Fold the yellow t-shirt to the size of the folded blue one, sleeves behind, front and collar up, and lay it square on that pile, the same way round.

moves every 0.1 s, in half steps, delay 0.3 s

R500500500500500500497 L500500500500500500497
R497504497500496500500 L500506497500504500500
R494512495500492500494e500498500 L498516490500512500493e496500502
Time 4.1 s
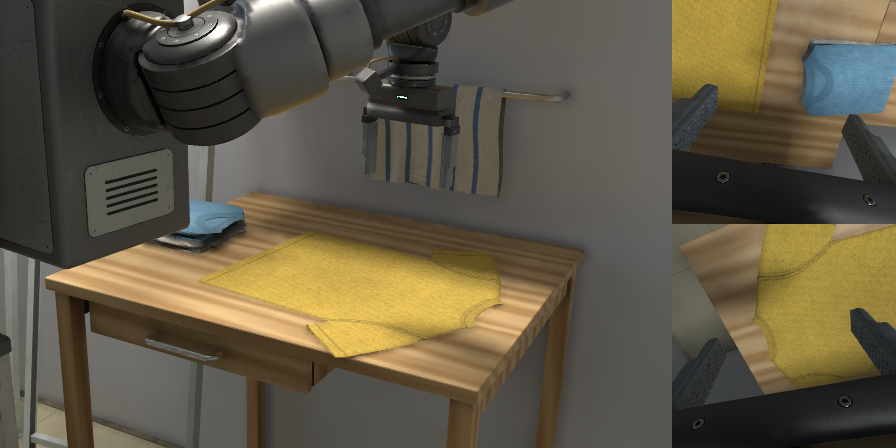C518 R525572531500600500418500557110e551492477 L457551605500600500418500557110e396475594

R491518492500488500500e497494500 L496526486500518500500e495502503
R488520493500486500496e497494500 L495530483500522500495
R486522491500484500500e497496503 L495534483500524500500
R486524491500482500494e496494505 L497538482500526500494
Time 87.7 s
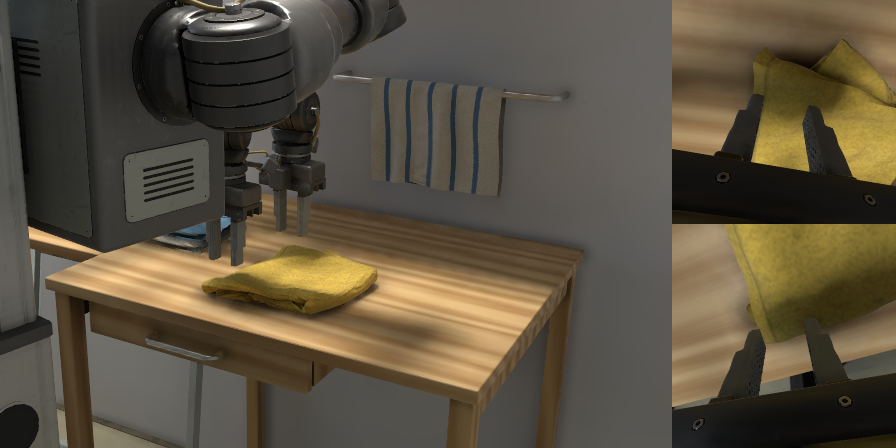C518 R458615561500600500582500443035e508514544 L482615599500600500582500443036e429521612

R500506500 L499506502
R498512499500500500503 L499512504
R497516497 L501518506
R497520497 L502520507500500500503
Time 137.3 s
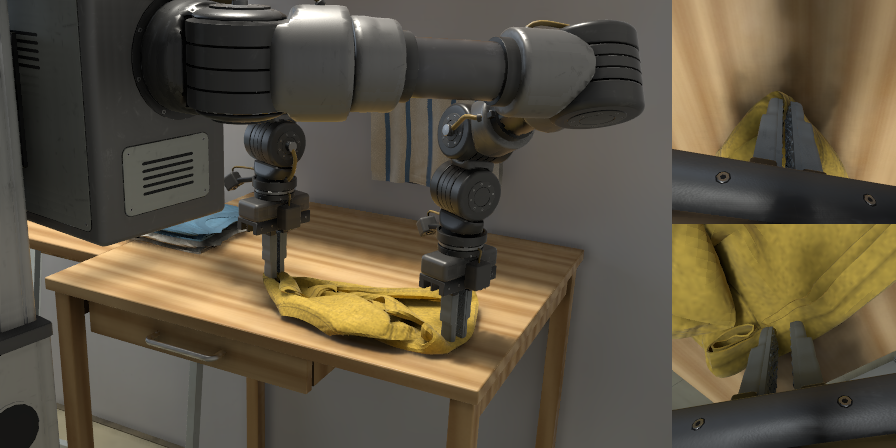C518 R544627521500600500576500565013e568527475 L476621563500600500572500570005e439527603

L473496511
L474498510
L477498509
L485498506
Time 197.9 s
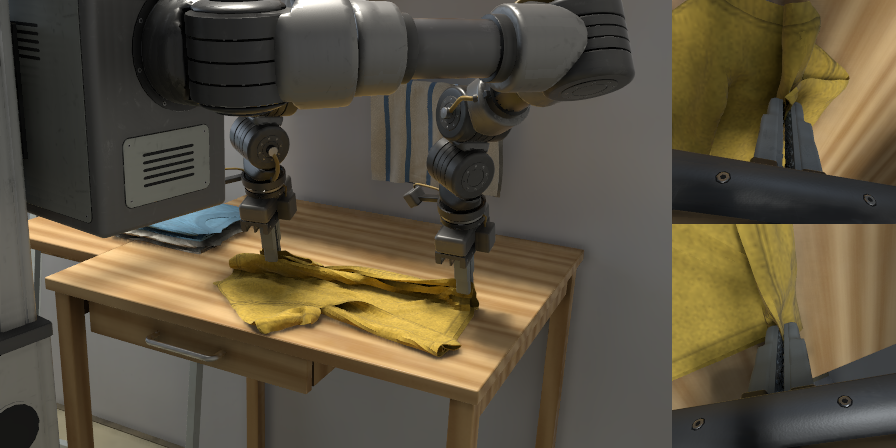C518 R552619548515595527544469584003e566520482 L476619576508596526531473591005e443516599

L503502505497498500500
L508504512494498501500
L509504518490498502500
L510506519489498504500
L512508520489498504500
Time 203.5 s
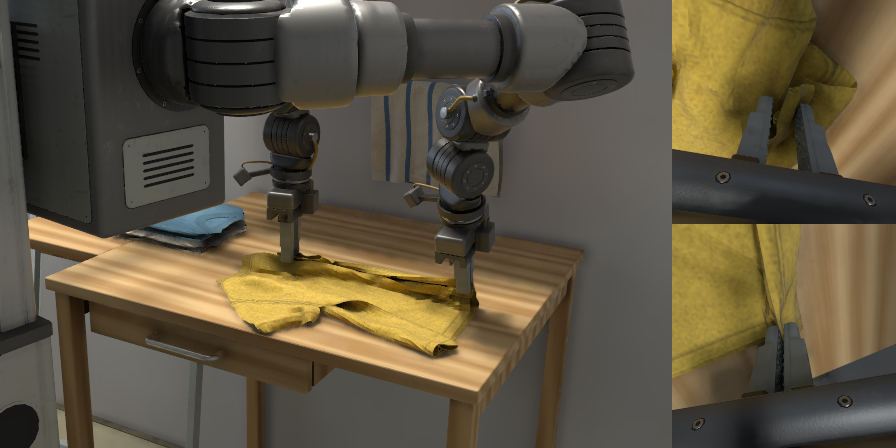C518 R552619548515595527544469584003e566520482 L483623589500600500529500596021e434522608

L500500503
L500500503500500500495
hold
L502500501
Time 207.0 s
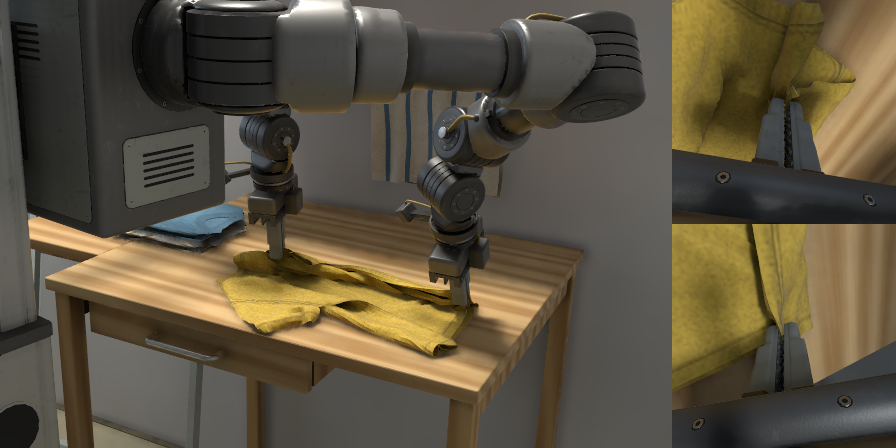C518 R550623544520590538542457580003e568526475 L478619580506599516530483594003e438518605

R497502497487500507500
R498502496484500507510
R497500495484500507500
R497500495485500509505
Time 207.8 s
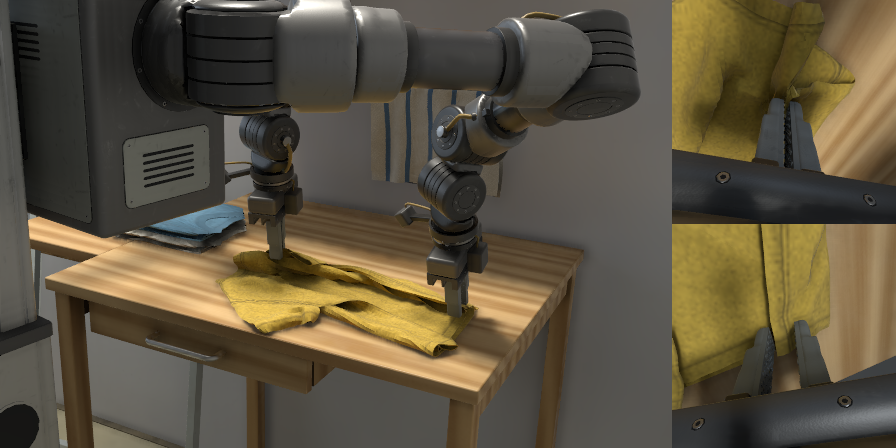C518 R549625542514595528544469584020e567525479 L478619580506598516530483594003e438518605

R491500482492500504500
R490500481493500505500
R490500481492500504500
R491500482492500504500
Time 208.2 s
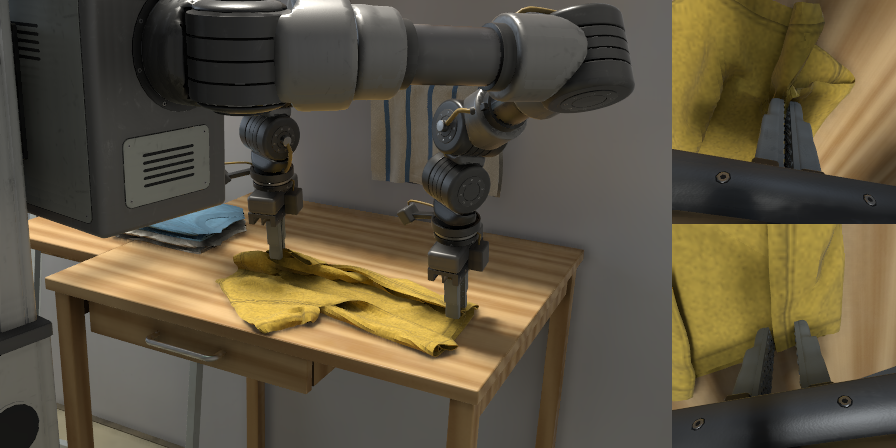C518 R548625539510598519545478586020e566523482 L478619580506599516530483594003e438518605

R491500482492500504500
R490500481492500504500
R490500481492500504500
R488498483493500505500
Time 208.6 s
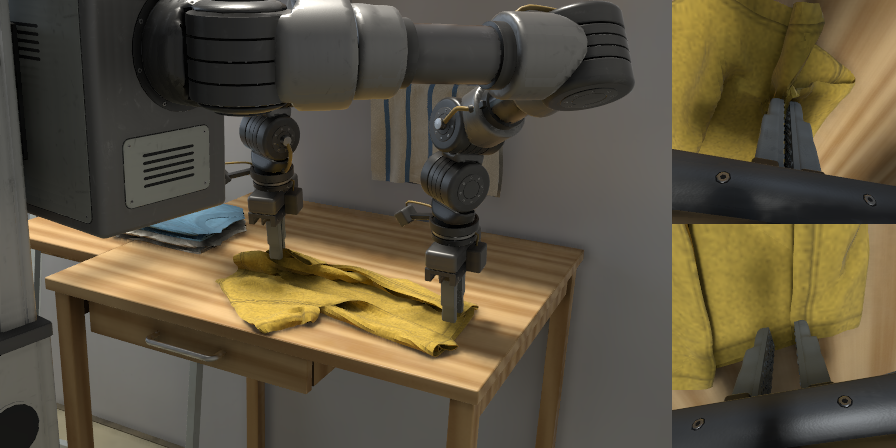C518 R546625536507599514546484587020e566523482 L478619580506598516530483594003e438518605

R488486493493506505500
R486472501492512504500
R487464507492514504500
R487462507493514505500e492468519
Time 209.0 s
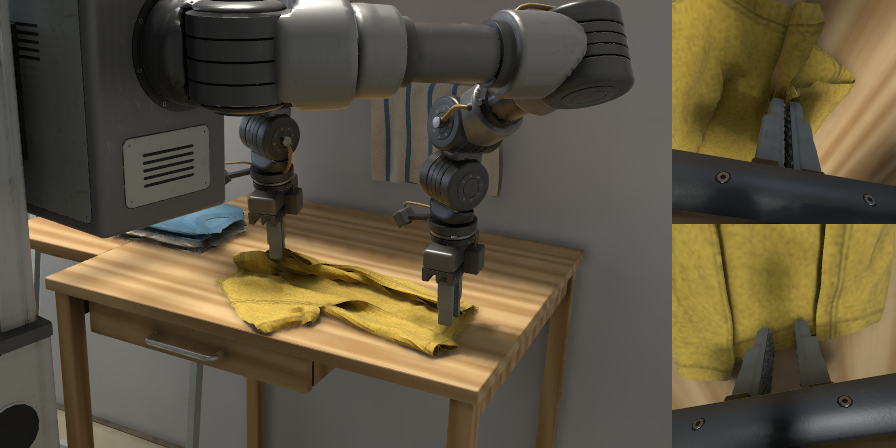C518 R544625532504600509546490588020e566522482 L478619580506598516530483594003e438518605

R485464509493514505500
R487466507495514503500
R492478504496508502500
hold
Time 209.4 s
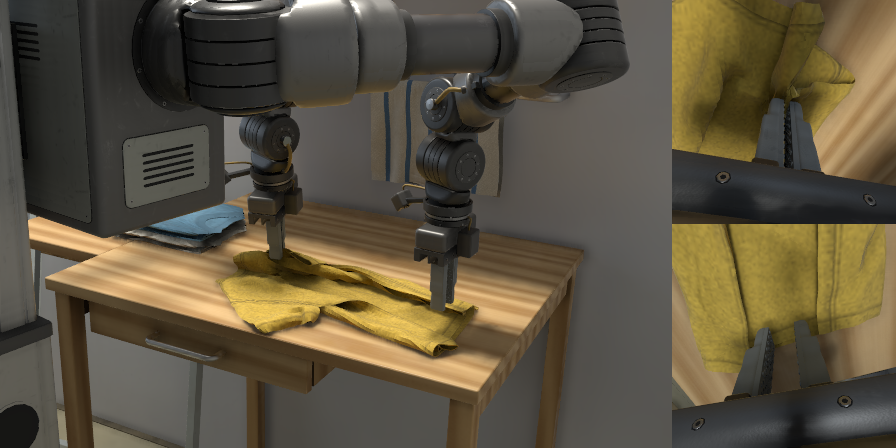C518 R541619533502600503555497584020e565518485 L478619580506599516530483594003e438518605

hold
hold
R487502510500510500500
R475500518500520500497
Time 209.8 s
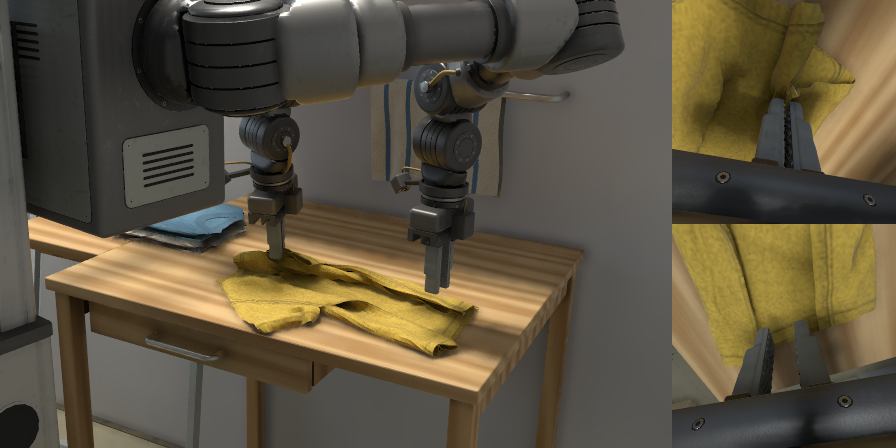C518 R539614534500600500560500580020e564514487 L478619580506598516530483594003e438518605

R468500523500524500500
R468502523500524500500
R468502523500528500500
R468502523500530500496
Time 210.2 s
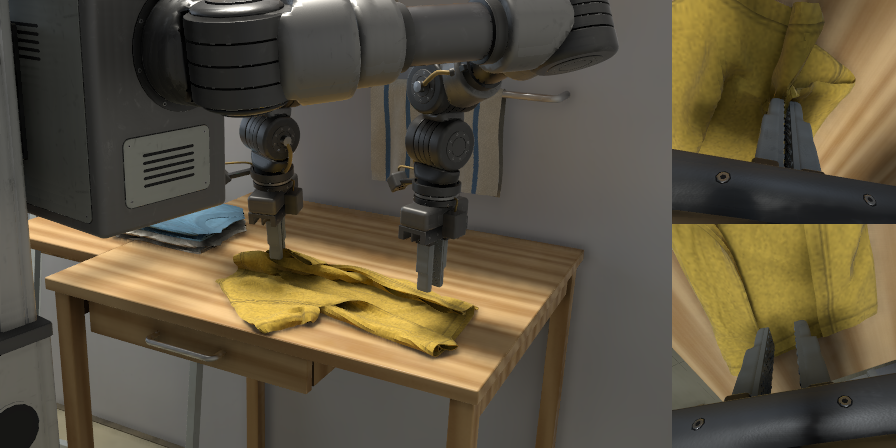C518 R536614536500600500567500574018e563515490 L478619580505598516530483594003e438518605

R468502523500530500500
R470504524500530500500
R470504524500532500500
R470504522500534500497
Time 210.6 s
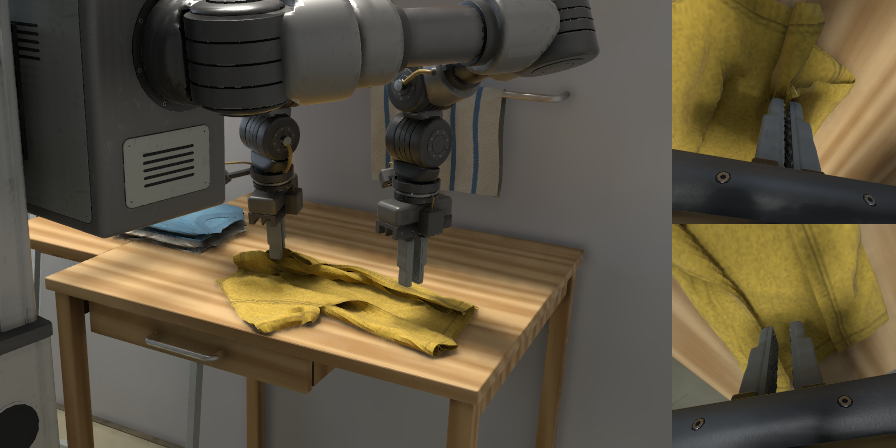C518 R529614541500600500581500559013e560516497 L478619580505598516530483594003e438518605

R472506521500534500500
R475508518500536500500
R476508517500536500500
R479506516500534500500
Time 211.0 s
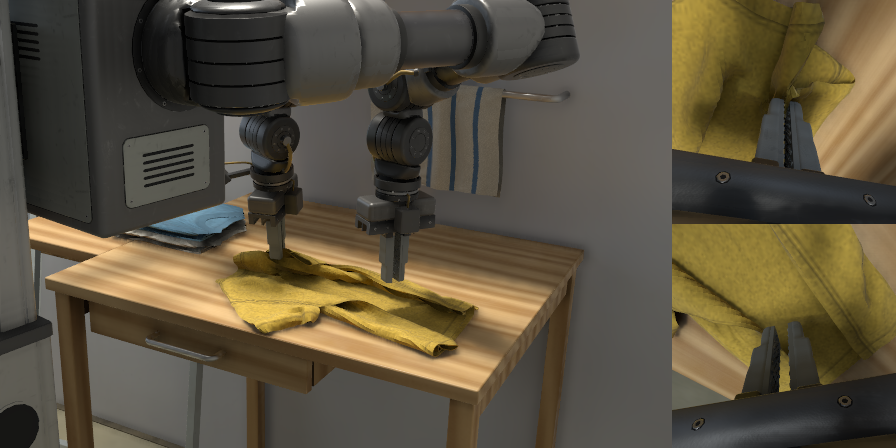C518 R523615546500600500592500538009e557518503 L478619580506598516530483594003e438518605

R482508516500532500500
R484512513500530500497
R486516511500526500500
R488520511501524498491e489512514
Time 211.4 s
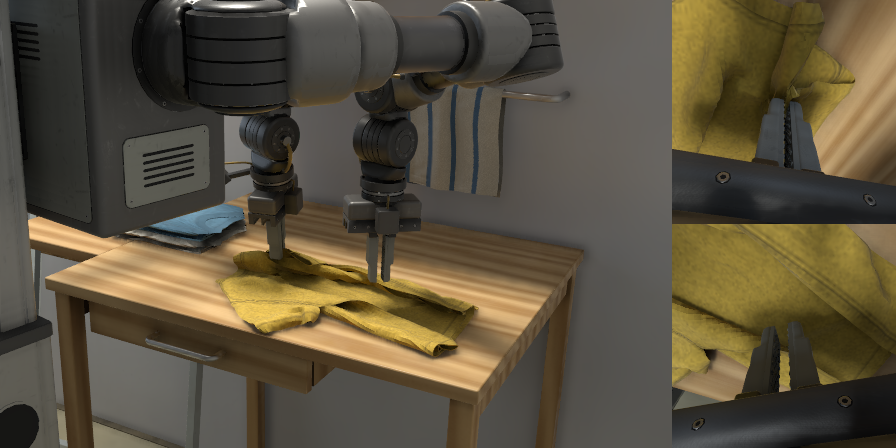C518 R518617550500600500599500514009e554521508 L478619580506598516530483594003e438518605

R490524510501522498500
R491526508500520500500
R495528503500516500500
R497522503502512501500
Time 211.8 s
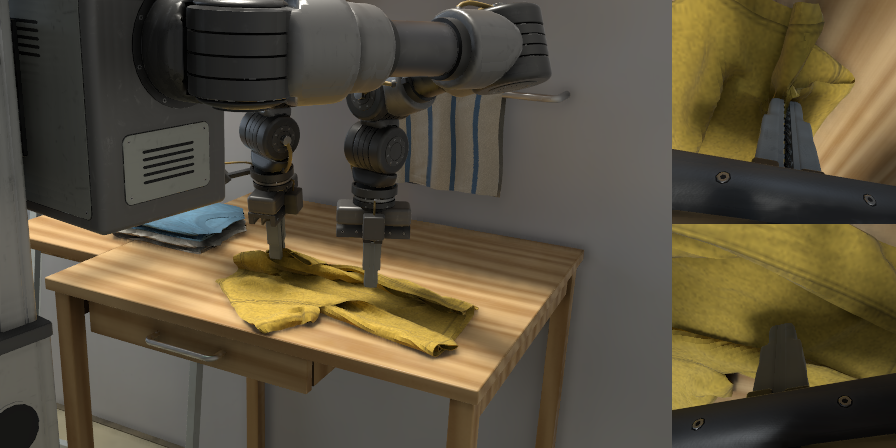C518 R515621552500600500600500494000e552524512 L478619580505598516530483594003e438518604

R498518499
R500516500500502500500
R500514500
R500512500
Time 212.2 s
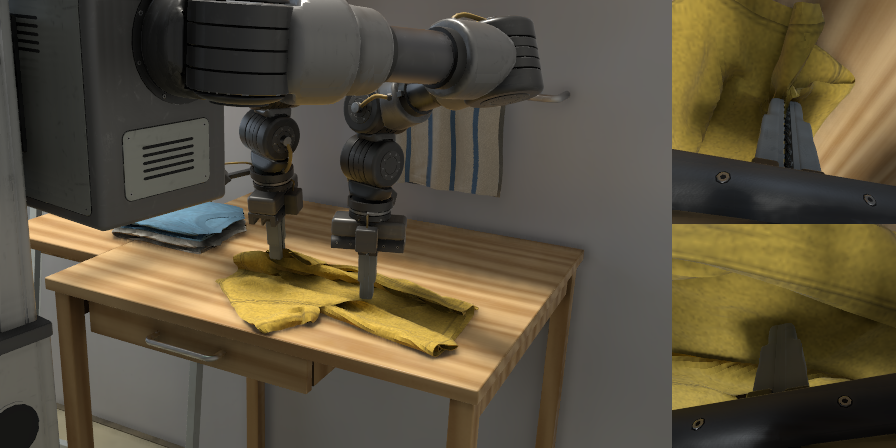C518 R514626553500600500599500484000e550529513 L478619580506599516530483594003e438517604

R500508500 L495496503499500502500
L491494505496500502500
L491492508496500502500
L491494508494500501500
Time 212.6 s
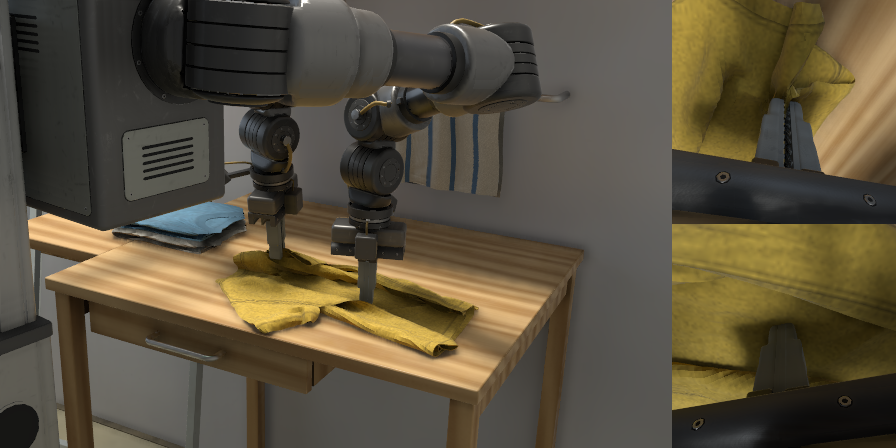C518 R514628553500600500599500483000e550531513 L478619580505599516530483594003e438517604

L492492506493500502500
L491492505
L491492508496500502500
L489492507495500503500
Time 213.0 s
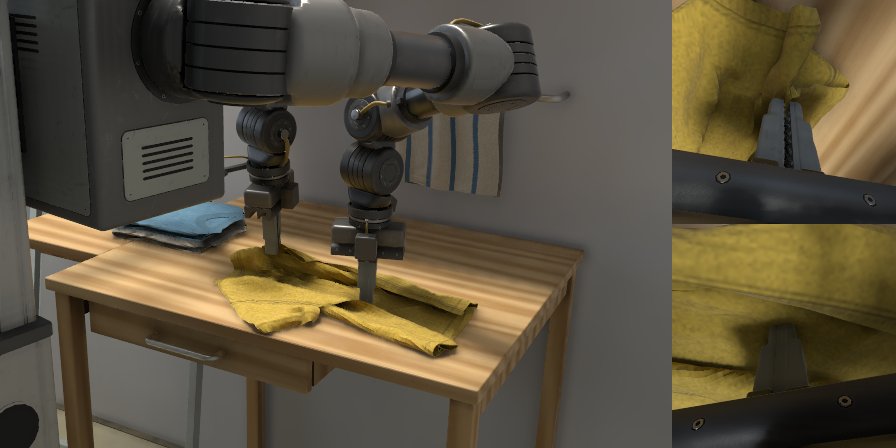C518 R514628553500600500599500483000e550531513 L475617581504599513530487594003e436516607

L491492508493500502500
L491492508494500501500
L491492508496500502500
L491492508496500502500
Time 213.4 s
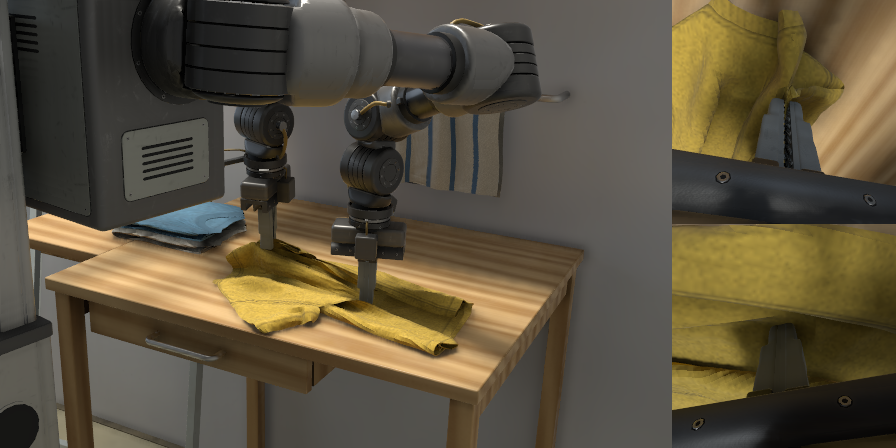C518 R514628553500600500599500483000e550531513 L473615582503600509530491595003e432515609

hold
hold
hold
hold
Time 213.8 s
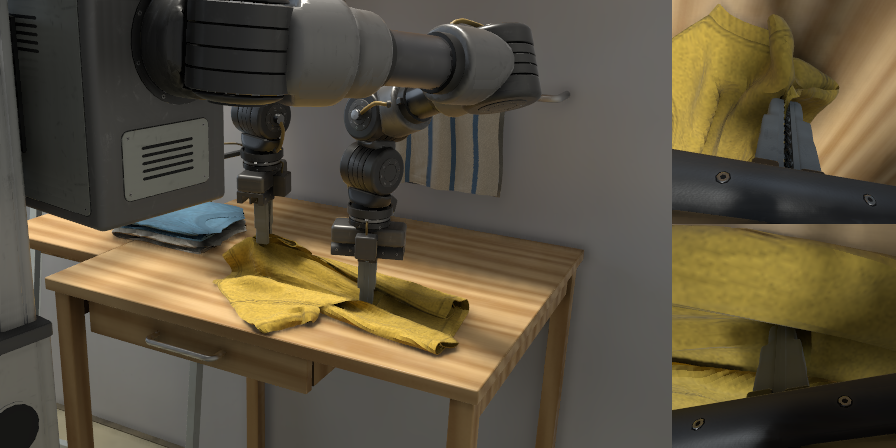C518 R514628553500600500599500483000e550531513 L472614584502600505530494595003e429514612

L499500502
hold
hold
hold
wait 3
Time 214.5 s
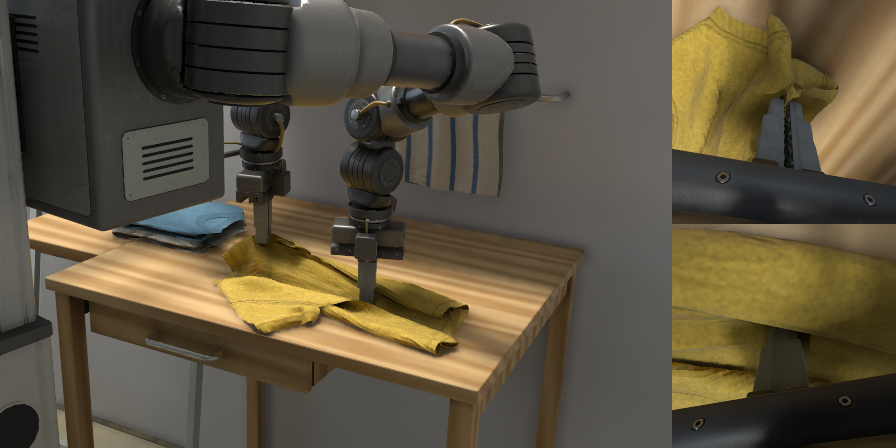C518 R514628553500600500599500483000e550531513 L471614584502600505530494595003e429514612

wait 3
L503498505499500502500
L506494508
L510490513
L510490516
L512488517497500500500
L513488519
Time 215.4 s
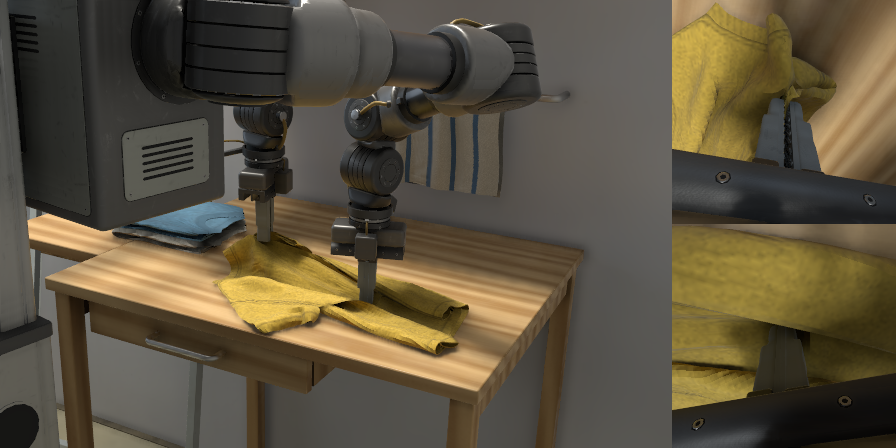C518 R514628553500600500599500483000e550531513 L472613585501600505530495595003e429514612

L515486520499500502500
L515486520499500502500
L515486520
L514486521497500500500
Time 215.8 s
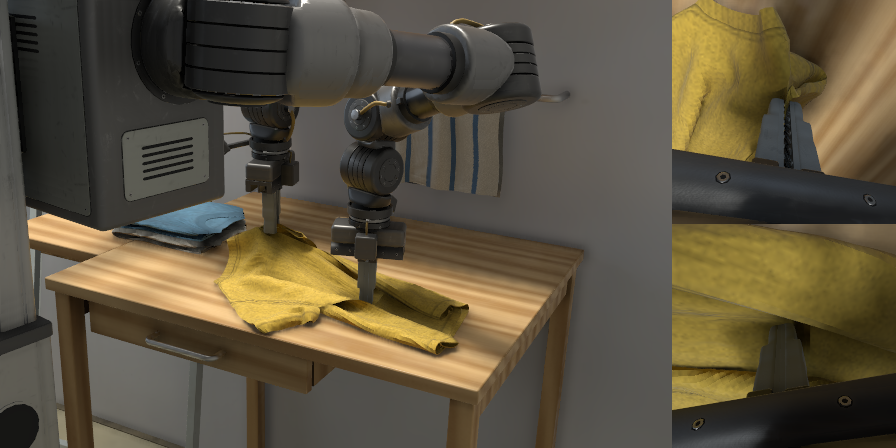C518 R514628553500600500599500483000e550531513 L475611588501600503530497595003e428512613

L514486521
L515486520
L515488517499500502500
L513488516
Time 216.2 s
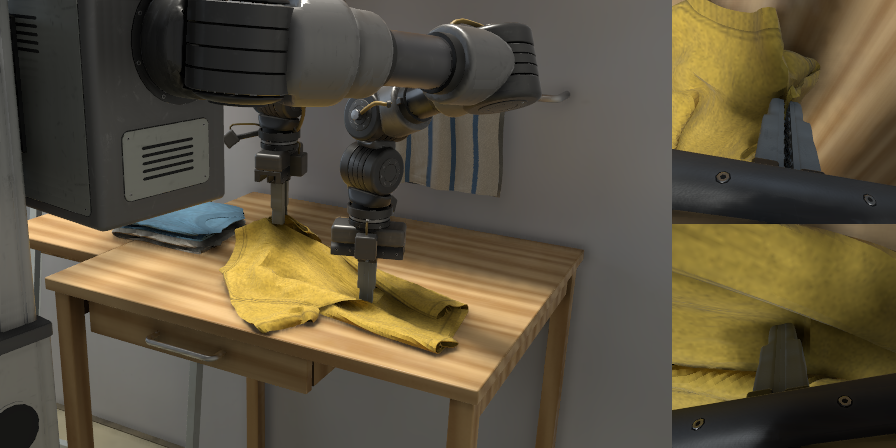C518 R514628553500600500599500483000e550531513 L478608593501600501531498595003e428510613

L509490515499500502500
L507492513
hold
hold
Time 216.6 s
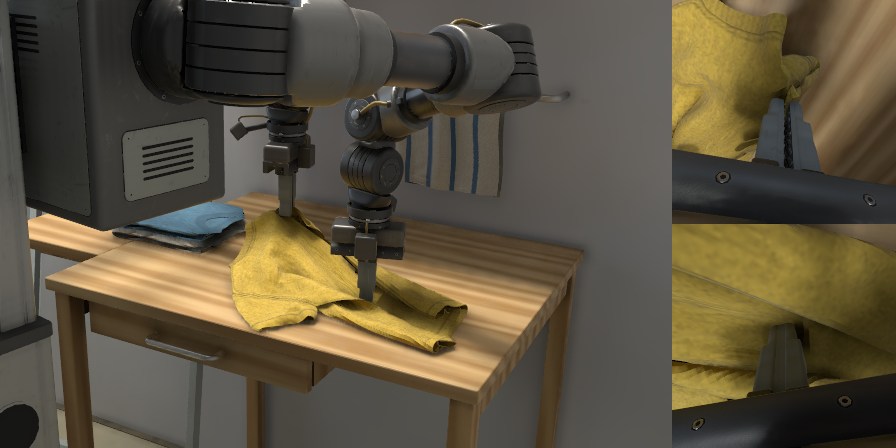C518 R514628553500600500599500483000e550531513 L481605596500600500531500595003e428509612

hold
hold
hold
hold
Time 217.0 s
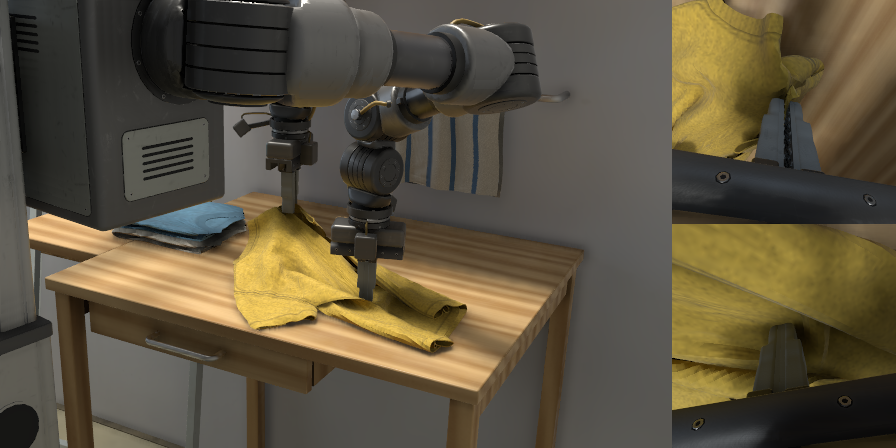C518 R514628553500600500599500483000e550531513 L482604597500600500531500595003e429509612

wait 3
R501508496
L499498502
R500510497 L496498505
L495496509
L494496511
L494496511
L494496511
L494494511
L492494509
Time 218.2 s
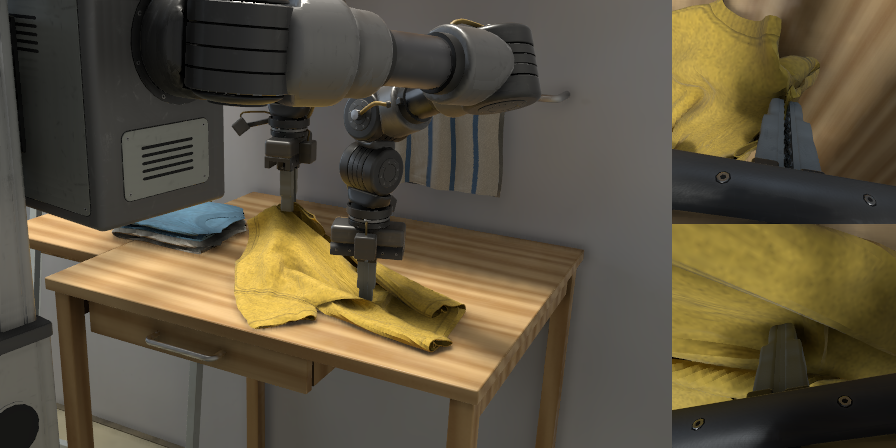C518 R514628553500600501599500483000e550531513 L481604598500600500531500595003e428508612

L492494509
L493496512
L493496512
hold
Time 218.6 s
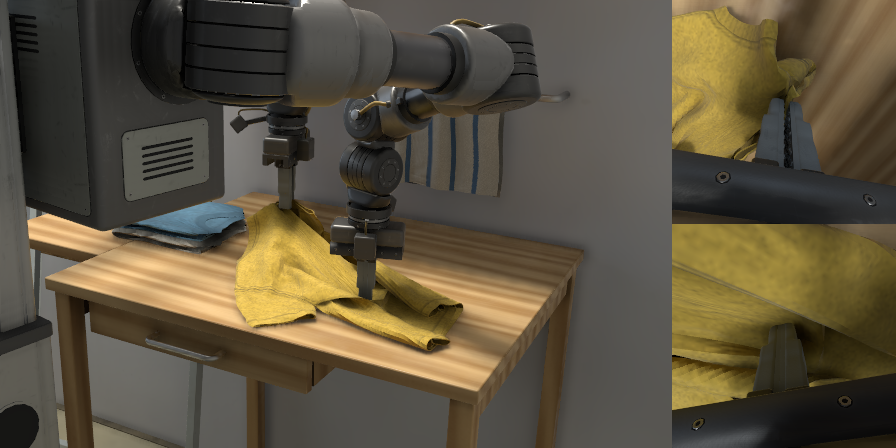C518 R514628554500600501599500483000e550531513 L480603599500600500531500595003e426508613

hold
hold
hold
R505506494 L501506506
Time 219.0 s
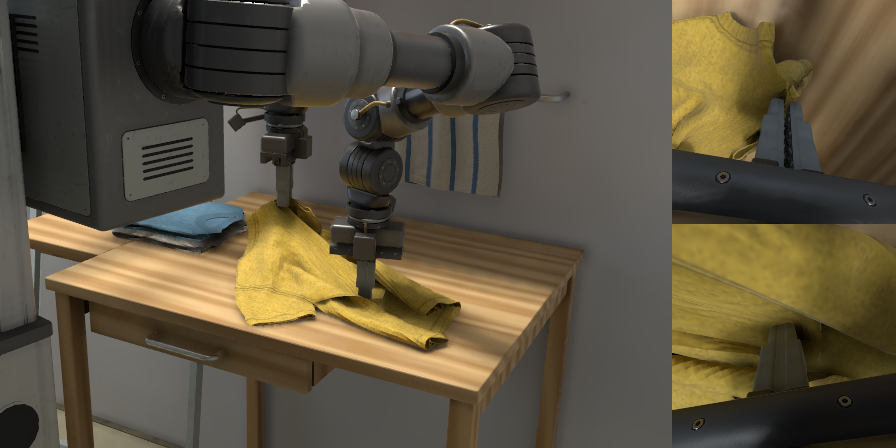C518 R514628554500600501599501483000e550531513 L479603600500600499531501595003e425507614

R505504494 L502516507502502501500
R504504495 L505526507502504501500e511510493
L507530503
L509532502502504501500
L509534502500506500500
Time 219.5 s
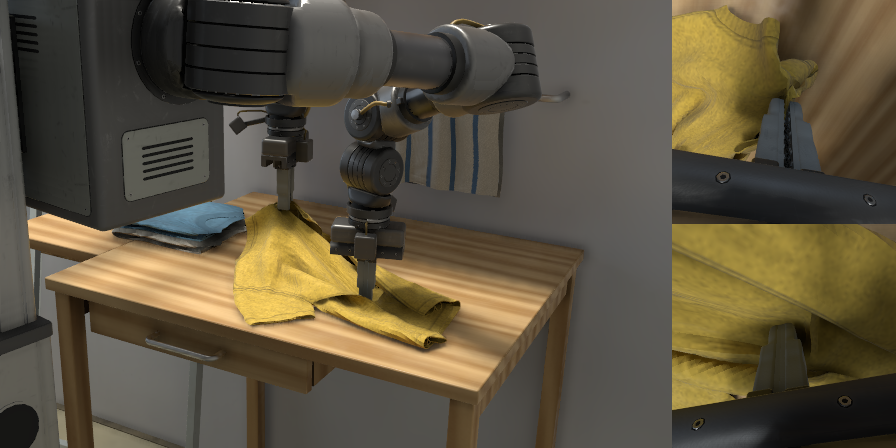C518 R514628554499600501599501483000e550531513 L480605601500600499532500595003e426508614

L507538503500506500500
L506538505501506498500
L508538506501506498500
L506536505500506500500
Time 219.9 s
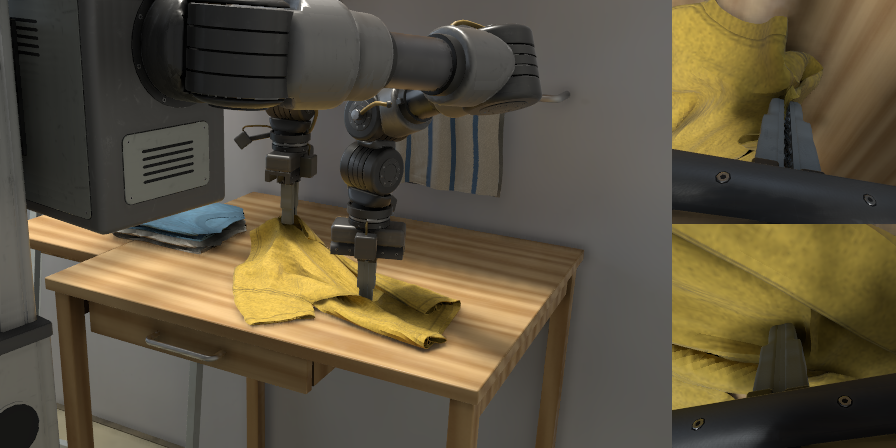C518 R514628553500600500599501483000e550531513 L482612601500600500535501594003e429512612

L506532505500506500500
L506530505500506500500
L505526507
R501500496 L503522505500504500510
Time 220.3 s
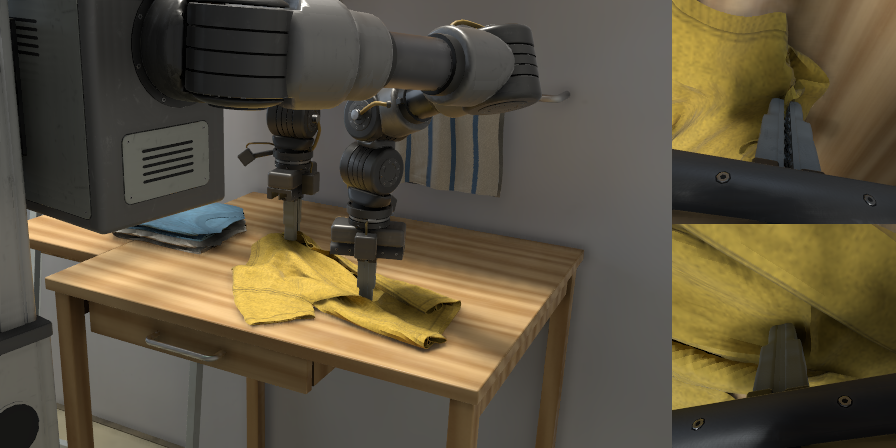C518 R514628553500600500599500483000e550531513 L483620602500600500539500592003e431518611

R501490496 L503512503500504500506
R501478498 L502502501501502498513
R500470500
R500468500 L498498499500500500516
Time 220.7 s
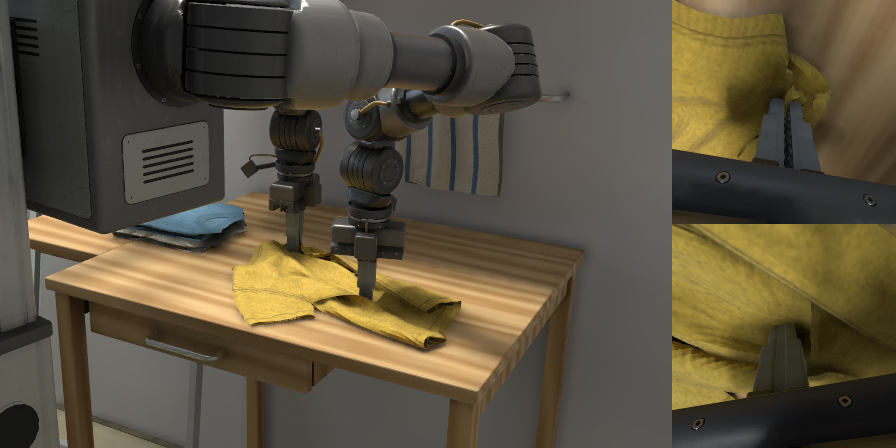C518 R514628553500600500599500483000e550531513 L484625604500600499542501591009e432522610

R500468500 L500498500
R501470498500500500510 L500496500
R513478487500498500507 L500490503500502500500
R526486475500494500509 L498482506500504500503
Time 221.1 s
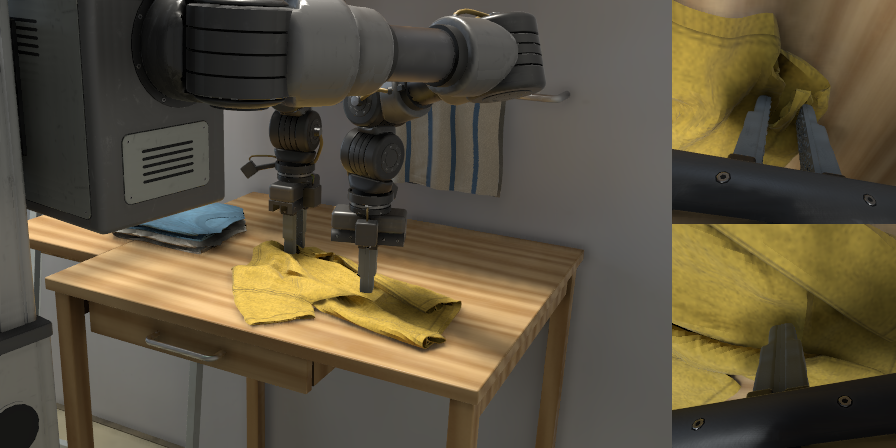C518 R514622553500600500599500483000e551527513 L484625603500600500542500591024e432523610

R537486463500492500500 L497474510500506500500
R547484455500490500504 L496470512500508500500
R552484449500488500500e535478441 L496468515500510500500
R553484448500488500509 L496468515500510500504
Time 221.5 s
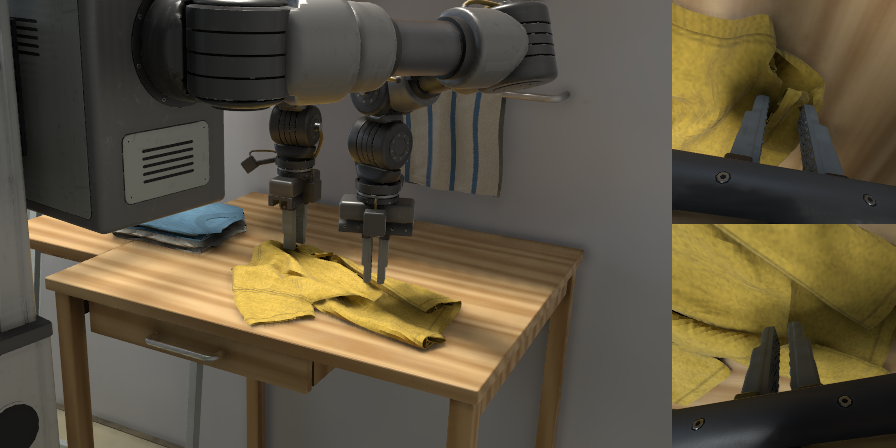C518 R518618550500600500599500486010e553524509 L484622605500600500544500590027e432521610

R550484451500488500500 L496470515500508500500
R548486454500490500503 L496472512500508500500
R543486460500492500500 L498472512500508500500
R534488468498492499500 L497478510500506500500
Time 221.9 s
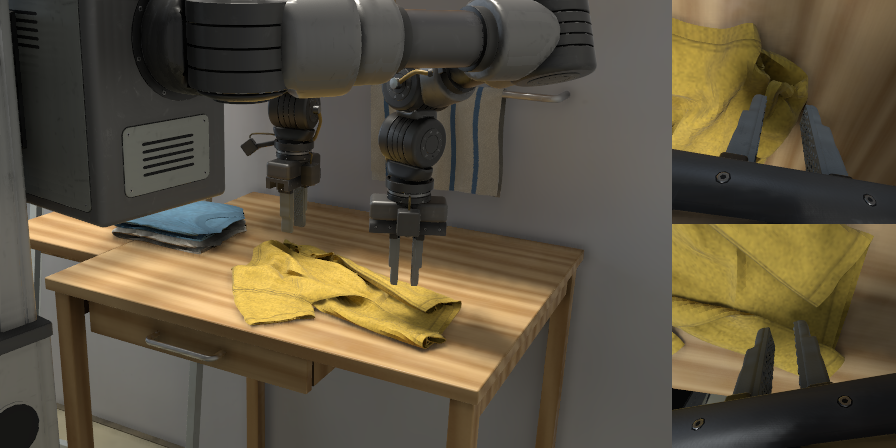C518 R529614539500600500600500494019e561520497 L483615608500600500550500587031e430515612

R518494481
R505498494
hold
L500500500
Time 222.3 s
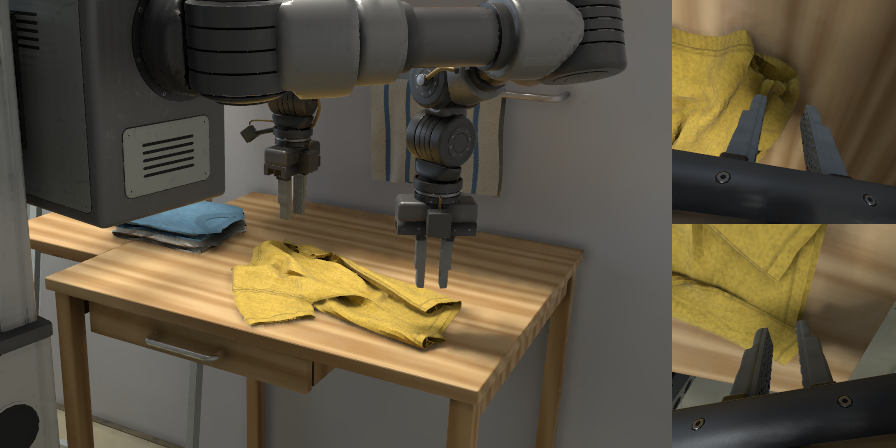C518 R537611531500600500600500501022e565517485 L482610610500600500554500584031e428511612

R499500502500502500500
R493498512500514503500
R487498526500526503500
R485498531499532502500
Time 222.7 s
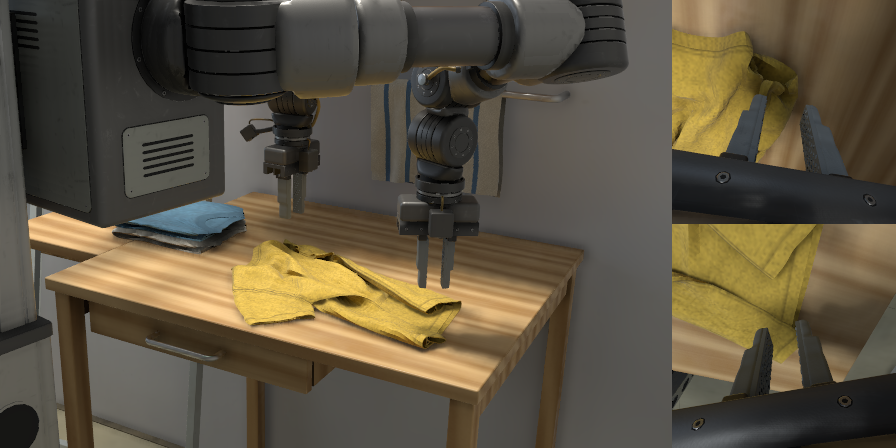C518 R537612531500600500600500501022e566517485 L482610610500600500554500584031e428511612

R485498531499532502500
R483496530497534503500
R483498530497534503500
R483498530499532502500
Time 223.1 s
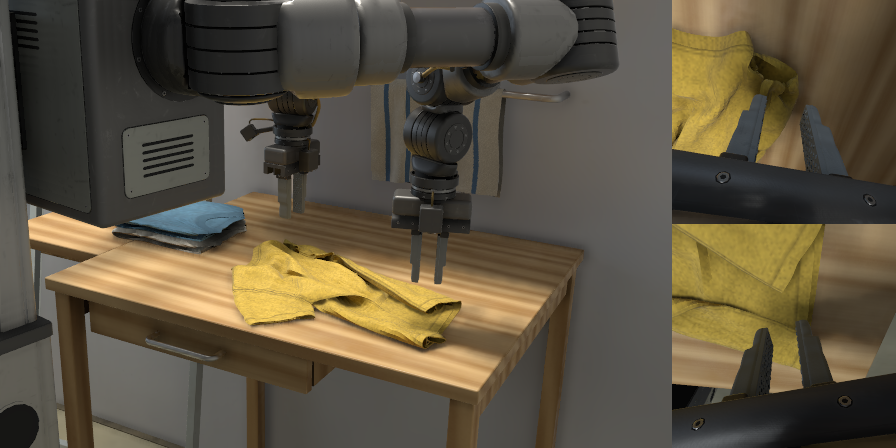C518 R535611536499600500598501482022e564518488 L482610610500600500554500584031e428511612

R483498530499532502500e487500528
R485498531500532503500e486496527 Le503494497
R485498531500532503503
R483498530499532502500e487494528
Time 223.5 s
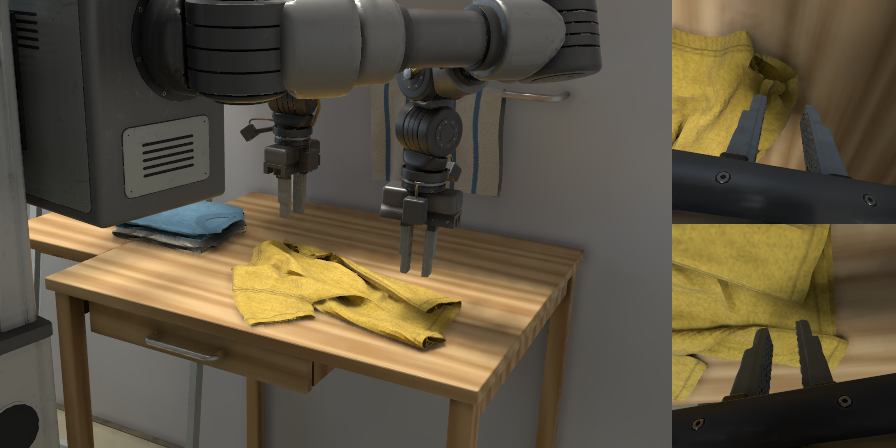C518 R531611542497600499591503459022e562519494 L482610610500600500554500584031e428511612

R484500529499534502500
R485500531499532502500
R485500531499532502500
R483500530499532502500
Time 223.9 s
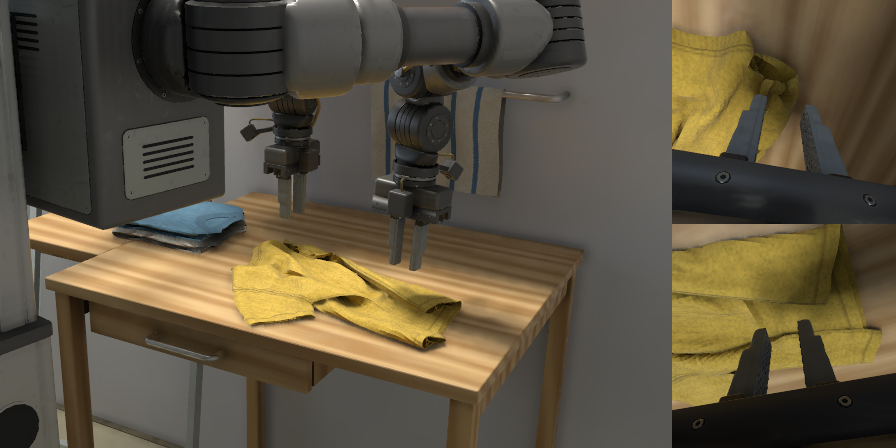C518 R528611549495600499579503438025e559518500 L482610610500600500554500584031e428510612

R483500530500534503500
R483500530500532503500
R485502531499532502500e482486529
R485502531499532502500e480486528
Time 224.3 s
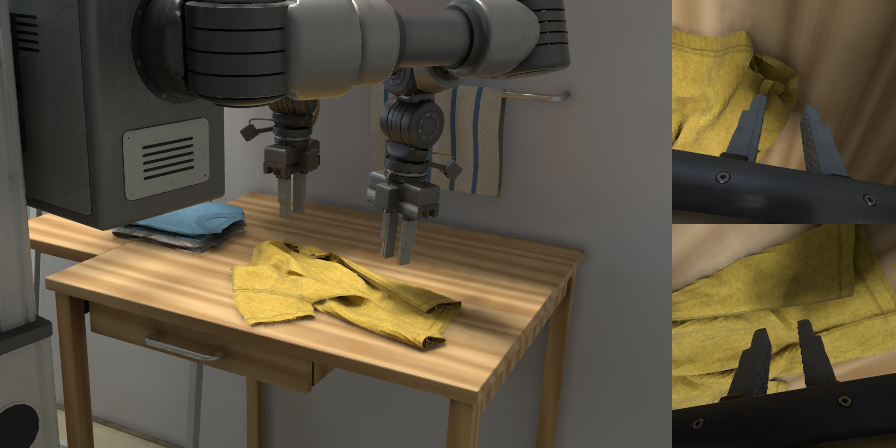C518 R524611556493600500562504421025e556519506 L482610610500600500554500584031e428510612

R485500531499534502500e484498523 Le500500500
R483502530499532504500
R485500531500532503503
R484508529499532502500
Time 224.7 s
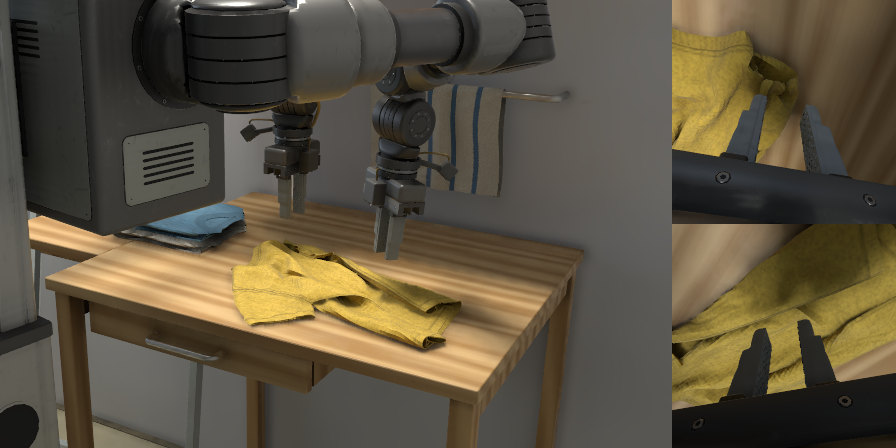C518 R521611562492600501541504409025e552518511 L482611610500600500554500584031e428511612

R483502533499534502500
R485504531499532502500 L499502502
R485504531499532502500 L500504503500502497500
R485504531500532503500 L500506503497502495500
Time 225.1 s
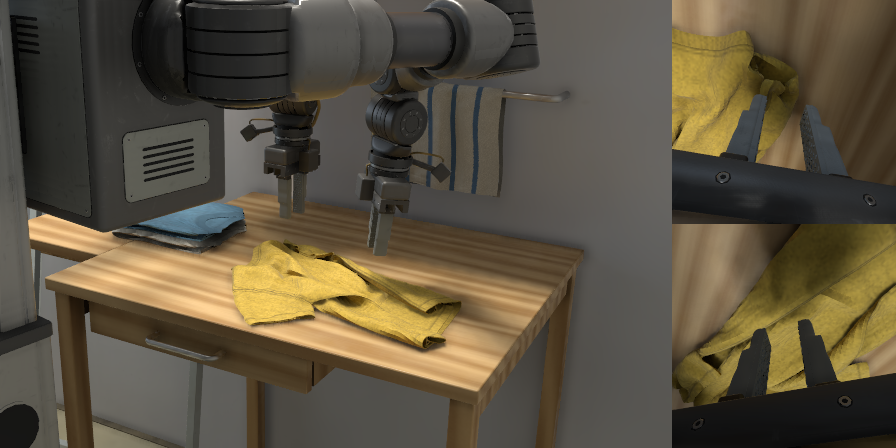C518 R518612569490599502518504402028e549521515 L482610610500600500554500584031e428510612

R485504531500532503500 L500508503497502495500
R485504531499534502500 L502510504495502493500
R485504531499534502500 L502510504495502493500
R485506531499532502500 L502508504495502493500
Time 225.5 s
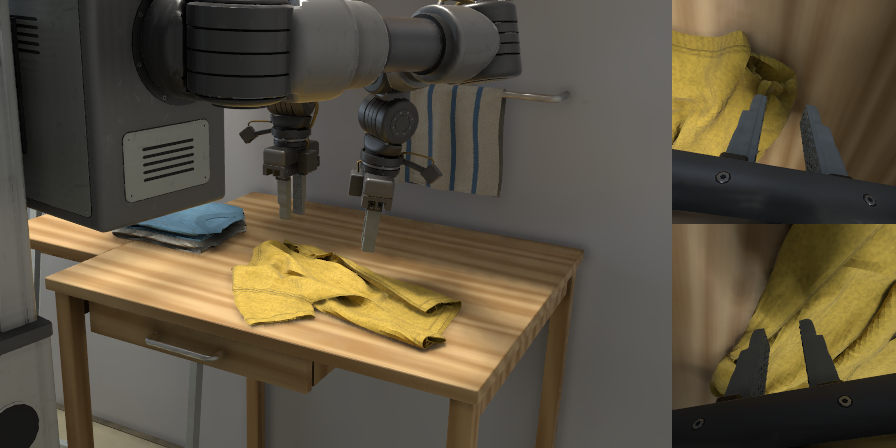C518 R515612575489599504494503400028e545524520 L482611610502600498555500584031e427511613

R483506530500532503500 L503508503495502493500
R483506530500532503500 L500508503497502495500
R486506530499532502500 L500508503497502495500
R486506530499532502500 L500506503497500495500
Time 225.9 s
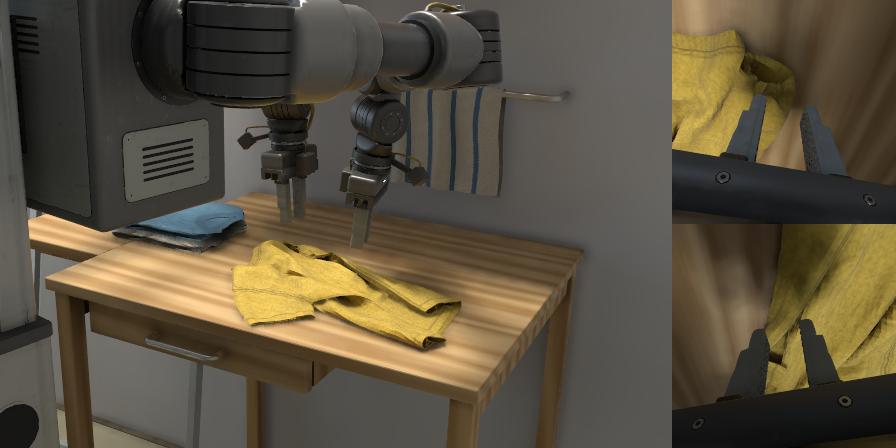C518 R511614582489599505470502405028e540526524 L483613611507600495556500583031e424513615

R486504530499530502500 L500506503498500496500
R490502518499520502500
hold
hold
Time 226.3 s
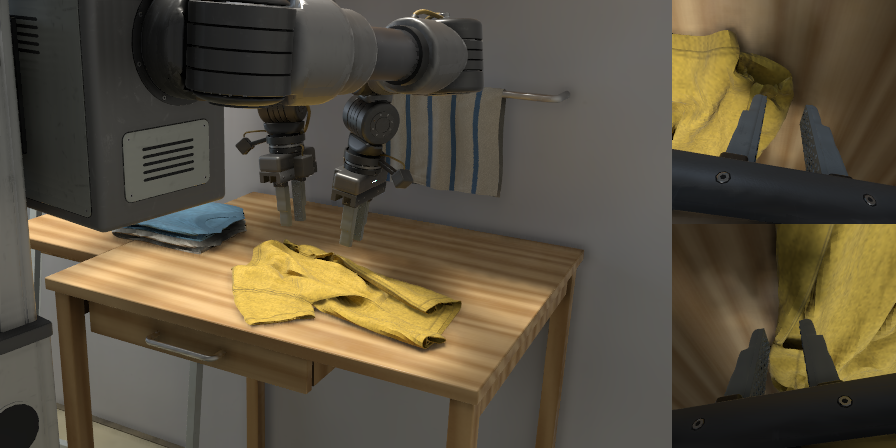C518 R508615589489599507448500415028e535529528 L483615612511599493557500582031e422515617

hold
R500500500
hold
R499504502 L500504500
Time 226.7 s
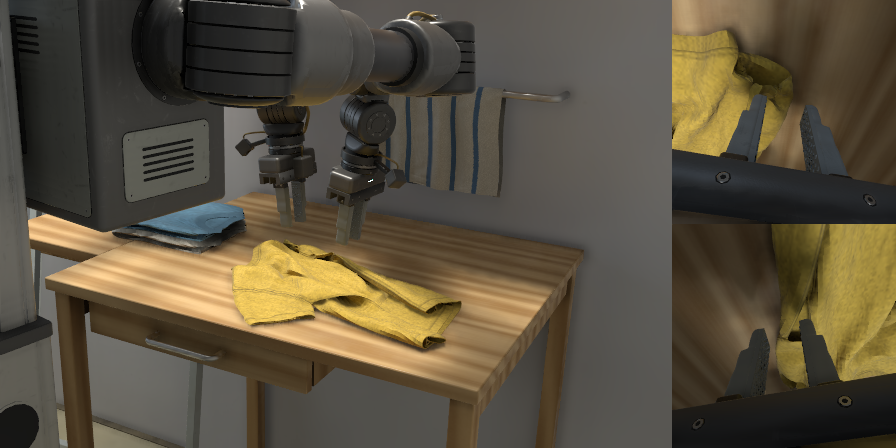C518 R508615590489599507443500418028e533530530 L483615612511599493557500582031e421515617

R497510503 L500510500
R495518503 L501518498
R493522505 L500522500
R491526505 L500526500
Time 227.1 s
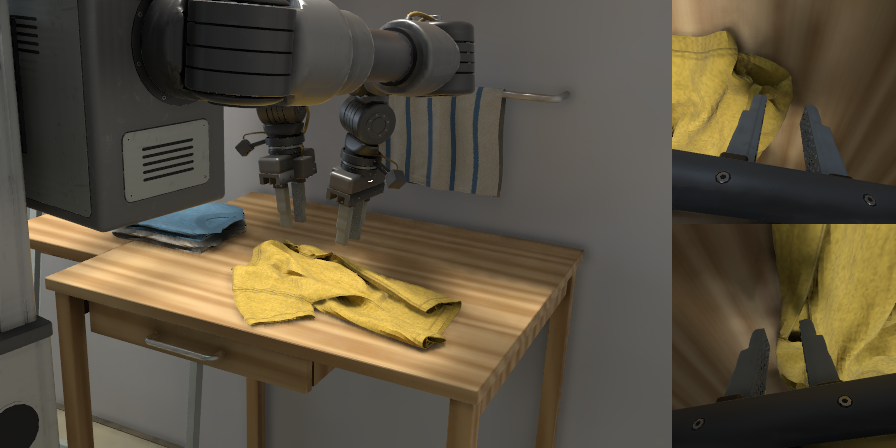C518 R507616590489599507443500418028e533530530 L483616612511599493557500582031e421516617

R491528505 L500526500
R491528505 L501526498
R492526506 L503526500
R492524504 L503524500498500499500
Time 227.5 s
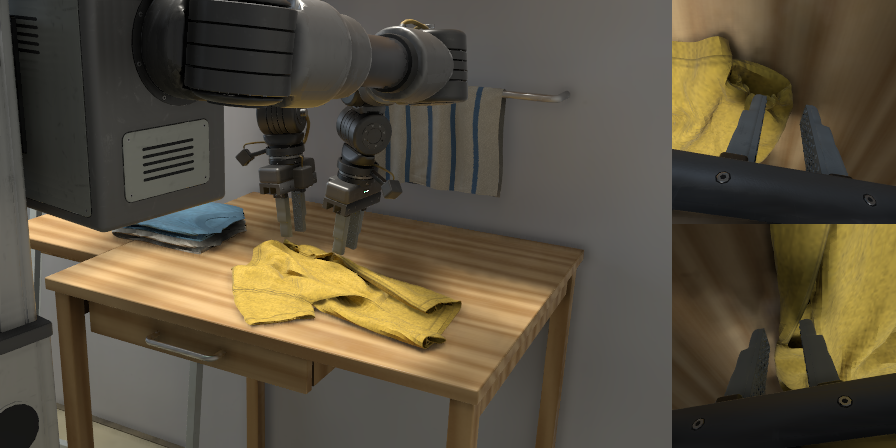C518 R506621592489599507443500418028e531533531 L483621612511599493557500582031e422519617

R493520502 L501518498
R496512502 L498512499
L500506500
hold
